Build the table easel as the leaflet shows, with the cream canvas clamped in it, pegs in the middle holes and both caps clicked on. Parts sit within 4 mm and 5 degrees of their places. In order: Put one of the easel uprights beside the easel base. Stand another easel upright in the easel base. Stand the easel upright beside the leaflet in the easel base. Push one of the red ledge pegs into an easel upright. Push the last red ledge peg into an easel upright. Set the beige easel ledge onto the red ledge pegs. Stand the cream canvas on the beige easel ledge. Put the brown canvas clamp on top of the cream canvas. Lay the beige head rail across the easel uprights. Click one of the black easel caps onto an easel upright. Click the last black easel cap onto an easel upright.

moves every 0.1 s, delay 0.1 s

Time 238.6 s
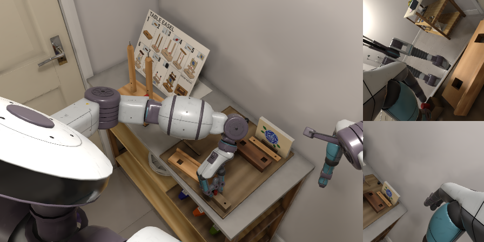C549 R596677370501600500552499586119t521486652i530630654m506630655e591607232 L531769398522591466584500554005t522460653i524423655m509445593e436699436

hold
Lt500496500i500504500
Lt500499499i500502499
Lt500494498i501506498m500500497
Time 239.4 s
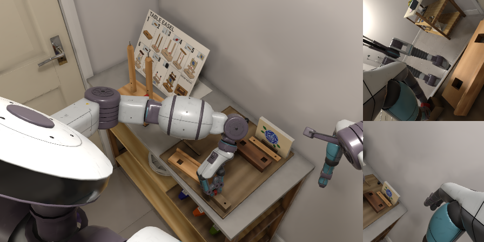C549 R596677370501600500552499586119t521486652i530630654m506630655e591607232 L531769398522591466584500554000t522456653i524428654m509446589e436699436

Lt501490497m500500496
Lm500500496
hold
L500497500m500500496
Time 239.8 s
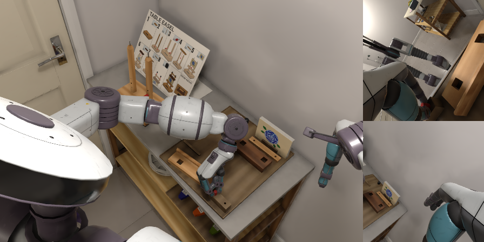C549 R596677370501600500552499586119t521486652i530630654m506630655e591607232 L531769398522591466584500554000t521456653i524428655m509446584e436699436

L500492500
L499483501m500500497
L497476503501501500500
L492473509504503499500t502490497m500499498e492481511
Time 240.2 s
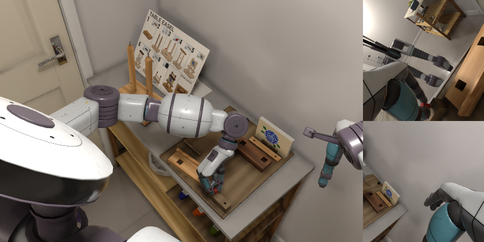C549 R596677370501600500552499586119t521486652i530630654m506630655e591607232 L531764398522591466584500554000t521456653i525428655m509446580e436698437

L485476517507505498500e487477514
L475483526511507498500e479476516
L469490533514509498500e474478516
L465494537516510498500e470478515
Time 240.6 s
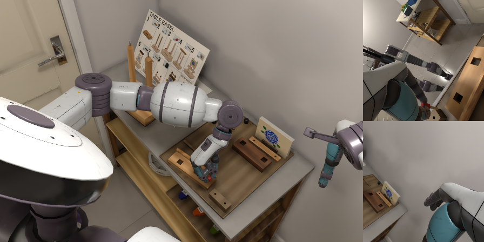C549 R596677370501600500552499586119t521486652i530630654m506630655e591608232 L522755408523595477589489544000t522455653i525428655m509445579e427688444

L464496538517510498500e468478514
L464496539518510497500e466478512
L464497538518511497500e467470513
L464496538518511497500e468462512
